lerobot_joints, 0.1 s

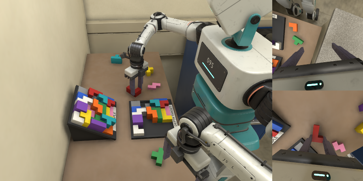R joints 76 62 -85 122 81 -87 -67, 376 -254 30, 0 0 -100, -80 -60 0, 47. L joints 96 72 -85 131 99 -97 80, 329 282 138, 0 0 -100, -34 94 0, 128. Torso joints 380. Base. Camera 526 560 778, -13 -73 -67, -99 17 1
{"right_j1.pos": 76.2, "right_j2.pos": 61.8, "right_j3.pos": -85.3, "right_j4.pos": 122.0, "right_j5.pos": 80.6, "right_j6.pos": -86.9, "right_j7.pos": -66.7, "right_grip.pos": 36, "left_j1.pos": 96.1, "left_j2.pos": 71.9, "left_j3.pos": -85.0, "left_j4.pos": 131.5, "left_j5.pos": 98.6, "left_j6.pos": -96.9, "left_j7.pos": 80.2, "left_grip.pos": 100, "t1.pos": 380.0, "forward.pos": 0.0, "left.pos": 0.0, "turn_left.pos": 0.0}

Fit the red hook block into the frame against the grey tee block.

{"right_j1.pos": 76.8, "right_j2.pos": 61.9, "right_j3.pos": -84.8, "right_j4.pos": 122.2, "right_j5.pos": 81.3, "right_j6.pos": -87.6, "right_j7.pos": -66.4, "right_grip.pos": 30, "left_j1.pos": 96.1, "left_j2.pos": 72.0, "left_j3.pos": -85.0, "left_j4.pos": 131.5, "left_j5.pos": 98.6, "left_j6.pos": -96.9, "left_j7.pos": 80.2, "left_grip.pos": 100, "t1.pos": 380.1, "forward.pos": -0.1, "left.pos": 0.0, "turn_left.pos": 0.0}
